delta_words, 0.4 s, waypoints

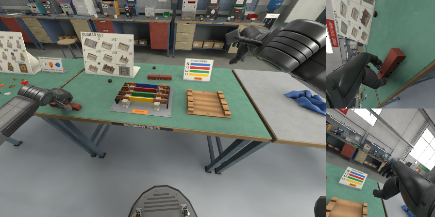R 270 157 433, 6 77 64, 27 -63 73, 53, tips 15 13 125, 21 81 125, 4 81 125, -13 81 122, -28 83 109. L -575 452 448, -57 82 10, -18 0 -98, 34, tips 15 -23 125, 24 -72 125, 6 -72 125, -10 -40 66, -21 -39 59. Base. Camera 481, 0 74 68, 100 -1 0

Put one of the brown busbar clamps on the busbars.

R right 1t500500500i500500500m500499500r500500500l500500500 L down 8 tipaway 0 close 22t501488498i499507499m500507500r500499500l499500500 B500500500
